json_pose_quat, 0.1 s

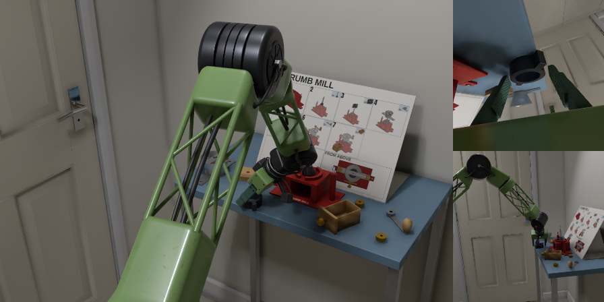R 971 125 21, 18 58 -80, -95 30 0, 74. Base. Camera -266 -352 832, 82 36 -45, 39 -92 -3
{"arm": {"position": [0.971, 0.125, 0.021], "rotation": [0.256, -0.561, 0.764, 0.190], "gripper": 0.074}, "base": [0.000, 0.000, 0.000]}

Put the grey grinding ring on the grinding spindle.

{"arm": {"position": [0.971, 0.124, 0.022], "gripper": 0.050}}
